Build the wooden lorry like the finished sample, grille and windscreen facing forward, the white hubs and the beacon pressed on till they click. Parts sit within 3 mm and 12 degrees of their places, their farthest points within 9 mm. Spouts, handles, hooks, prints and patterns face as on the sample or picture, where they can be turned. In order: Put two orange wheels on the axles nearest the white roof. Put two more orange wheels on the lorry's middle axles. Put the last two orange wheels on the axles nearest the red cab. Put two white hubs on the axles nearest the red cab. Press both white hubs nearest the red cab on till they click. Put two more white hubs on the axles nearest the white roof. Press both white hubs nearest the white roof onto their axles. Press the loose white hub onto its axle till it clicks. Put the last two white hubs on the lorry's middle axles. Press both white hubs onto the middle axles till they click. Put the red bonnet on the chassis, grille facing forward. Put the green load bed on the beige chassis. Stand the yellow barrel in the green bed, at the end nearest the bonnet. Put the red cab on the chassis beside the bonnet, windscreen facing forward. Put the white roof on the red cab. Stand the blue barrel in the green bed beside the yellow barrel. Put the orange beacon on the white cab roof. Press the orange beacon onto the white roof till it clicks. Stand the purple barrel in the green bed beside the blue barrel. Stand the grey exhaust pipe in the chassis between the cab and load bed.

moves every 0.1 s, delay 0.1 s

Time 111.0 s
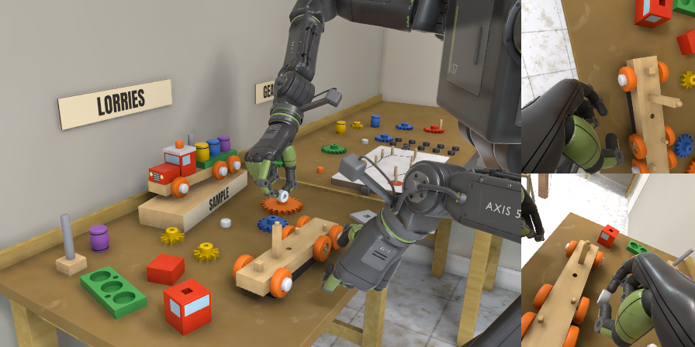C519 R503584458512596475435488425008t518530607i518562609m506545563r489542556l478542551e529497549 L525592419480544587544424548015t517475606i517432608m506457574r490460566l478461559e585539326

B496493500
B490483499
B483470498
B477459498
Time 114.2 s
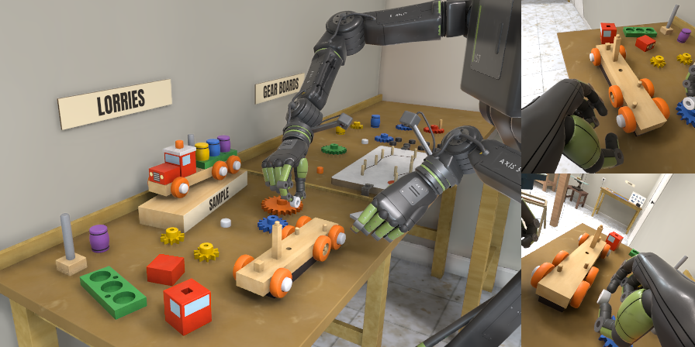C519 R508595471502590456452462421008t518530607i518562609m506545563r489542556l478542551e549521567 L540595451449578535561504579015t517475606i517432608m506457574r490460566l478461559e610562384

R502522489497498502500 L491509498479496512500
R505513496498499501500 L493514502482497510500
L494516505487498507500
L496510504493499504500
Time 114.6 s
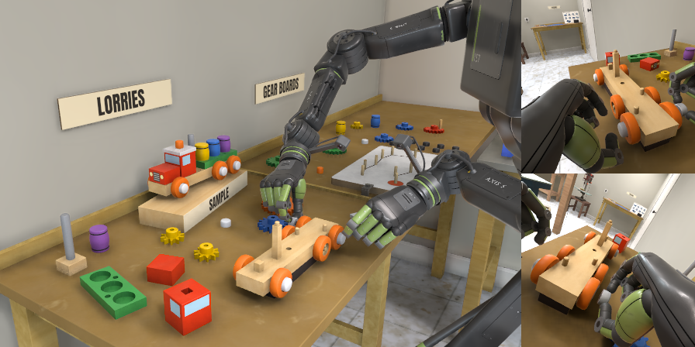C519 R509602468501588453454459421008t518530607i518562609m506545563r489542556l478542551e550529564 L536601450436576512555534577015t517475606i517432608m506457574r490460566l478461559e609570394

L499503502
hold
hold
hold
hold
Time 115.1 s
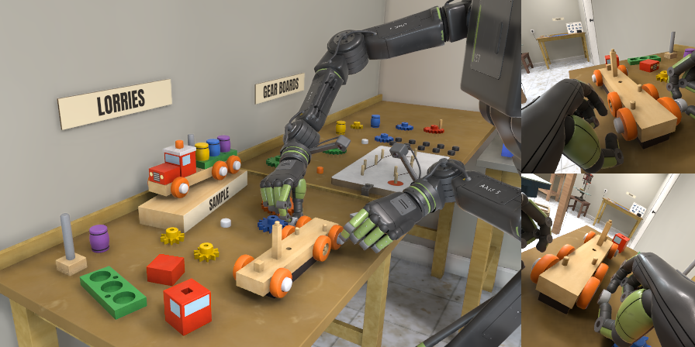C519 R509602468501588453454459421008t518530607i518562609m506545563r489542556l478542551e550529564 L535602450435576510554536576015t517475606i517432608m506457574r490460566l478461559e609571395

hold
L501498501
hold
L501499501
hold
R501499500
R502501499500500501500
R504502498
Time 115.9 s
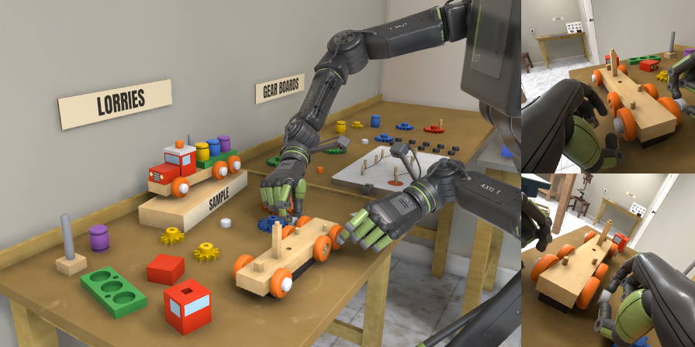C519 R509602468501588453454459421008t518530607i518562609m506545563r489542556l478542551e550529564 L535602450435576510554536576015t517475606i517432608m506457574r490460566l478461559e609571395

R505501498
R505500498
R504499499
R504499499
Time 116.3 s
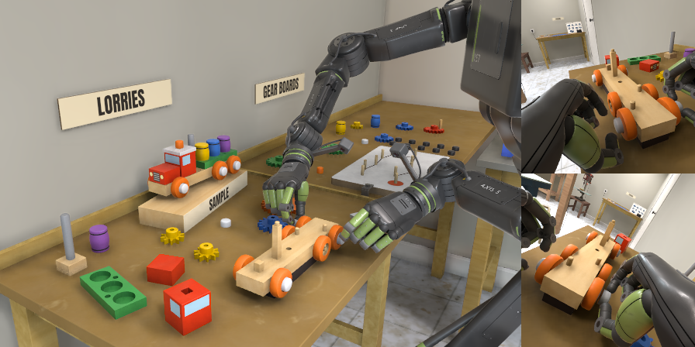C519 R510603467500588453454459421008t518530607i518562609m506545563r489542556l478542551e551531564 L535602450436576510554536576015t517475606i517432608m506457574r490460566l478461559e609571395

R504499499
R504499499
R503499499
hold
